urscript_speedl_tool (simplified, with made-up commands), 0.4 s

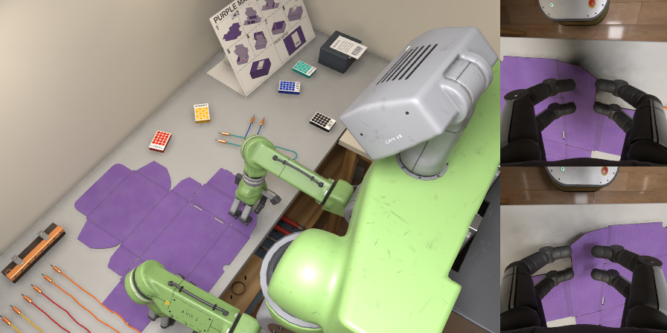R -14 1235 712, -12 98 -17, -55 -20 -81, 24, tips 18 -22 132, 18 18 131, -18 18 131, -18 -22 132. L -195 1236 445, 11 98 16, -55 20 -81, 24, tips 18 22 133, 18 -18 130, -18 -18 130, -18 22 133. Base. Camera 2043, 0 81 58, 100 0 0

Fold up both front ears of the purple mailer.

right: speedl(in_tool([0.001, 0.061, -0.046, 0.00, 0.00, 0.00]), a=5)
right: rq_move(226)
right: set_thumb([0.000, -0.002, -0.002])
right: set_index([0.000, -0.012, -0.005])
right: set_middle([0.000, -0.012, -0.005])
right: set_ring([0.000, 0.002, -0.001])
left: speedl(in_tool([0.000, -0.061, -0.047, 0.00, 0.00, 0.00]), a=5)
left: rq_move(225)
left: set_thumb([0.000, 0.003, -0.003])
left: set_index([0.000, 0.013, -0.005])
left: set_middle([0.000, 0.013, -0.005])
left: set_ring([0.000, -0.002, -0.001])
set_base([0.000, 0.000, 0.000])
